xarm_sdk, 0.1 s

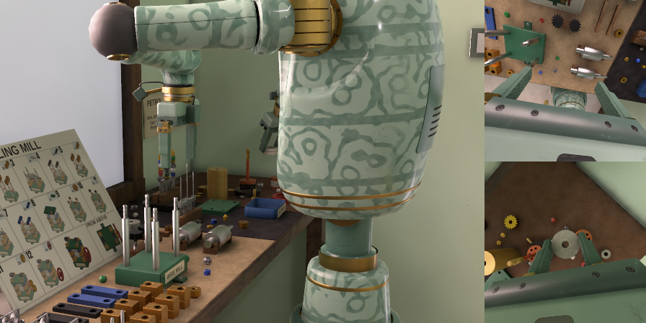R 381 -565 135, 42 -26 -87, -53 -85 0, 45. L 346 118 220, 1 1 -100, 2 -100 -1, 110. Base. Camera -319 1424 491, 36 -91 -19, -93 -37 1
right.set_servo_cartesian([380.9, -565.4, 135.4, 179.8, -29.6, -31.6])
right.set_gripper_position(347)
left.set_servo_cartesian([345.6, 117.8, 220.4, -179.6, -0.4, 1.0])
left.set_gripper_position(850)
base.move(0.0, 0.0, 0.0)

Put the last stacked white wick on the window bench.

right.set_servo_cartesian([367.2, -592.6, 95.9, 179.7, -29.6, -31.7])
right.set_gripper_position(311)
left.set_servo_cartesian([345.7, 117.8, 220.4, -179.5, -0.4, 1.0])
base.move(0.0, 0.1, 0.0)
